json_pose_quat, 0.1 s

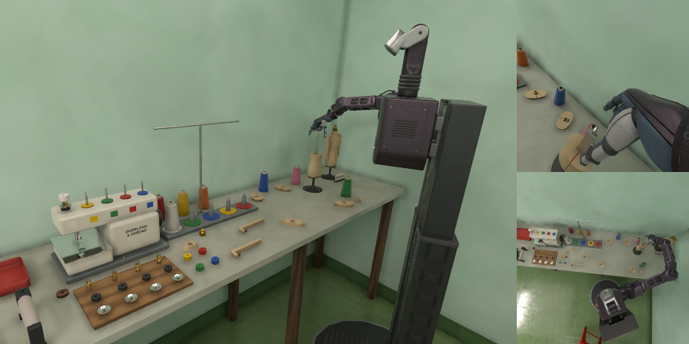R 427 -531 311, 6 29 -95, 98 -19 1, 51, tips 12 -4 105, 13 83 106, 5 37 62, -8 34 55, -18 33 48. Base. Camera 107 1169 625, 34 -89 -30, -93 -37 5
{"arm": {"position": [0.427, -0.531, 0.311], "rotation": [0.093, -0.763, -0.629, -0.119], "gripper": 0.051, "thumb": [0.012, -0.004, 0.105], "index": [0.013, 0.083, 0.106], "middle": [0.005, 0.037, 0.062], "ring": [-0.008, 0.034, 0.055], "little": [-0.018, 0.033, 0.048]}, "base": [0.000, 0.000, 0.000]}

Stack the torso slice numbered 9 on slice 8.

{"arm": {"position": [0.458, -0.475, 0.300], "rotation": [0.069, -0.733, -0.672, -0.082], "gripper": 0.052, "index": [0.013, 0.083, 0.105], "ring": [-0.008, 0.034, 0.056]}}
